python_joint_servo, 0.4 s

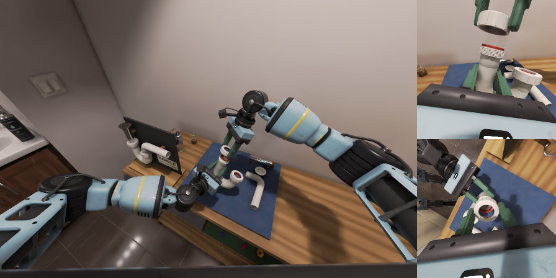R joints 85 26 -67 80 -87 91 -51, 507 -84 1060, -11 37 -92, 97 24 -3, 52. L joints 73 24 -104 102 -35 -46 -85, 495 -58 972, 76 -63 -14, -65 -74 -20, 35. Torso joints 512. Base. Camera 106 -1 1447, 77 -1 -64, -1 -100 0
right.servo_j([1.479, 0.449, -1.172, 1.399, -1.519, 1.588, -0.892])
right.gripper.move(0.052)
left.servo_j([1.274, 0.413, -1.820, 1.780, -0.618, -0.806, -1.492])
left.gripper.move(0.035)
torso.move(0.512)
base.move(0.000, 0.000, 0.000)

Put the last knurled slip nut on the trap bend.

right.servo_j([1.439, 0.450, -1.192, 1.420, -1.549, 1.550, -0.886])
right.gripper.move(0.042)
left.gripper.move(0.025)
